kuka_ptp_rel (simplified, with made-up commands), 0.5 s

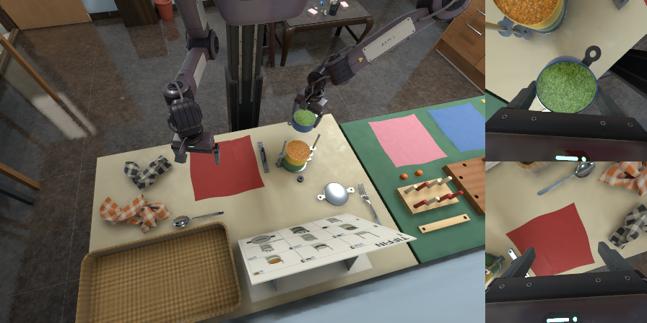R joints -15 -11 18 117 -30 -100 28, 354 -265 204, 0 0 -100, -32 -95 0, 110. L joints 57 51 -122 118 -42 -43 89, 202 187 113, 0 0 -100, -81 -58 0, 95. Torso joints 944. Base. Camera 762 -223 844, -49 13 -86, 24 97 1

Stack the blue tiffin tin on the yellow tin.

R: PTP_REL {A1 -0.04, A2 0.05, A3 -0.03, A4 -0.08, A5 0.00, A6 0.11, A7 0.05}
L: PTP_REL {A1 8.20, A2 1.81, A3 5.62, A4 11.75, A5 -18.79, A6 2.73, A7 16.24}
L: GRIP(84.8)
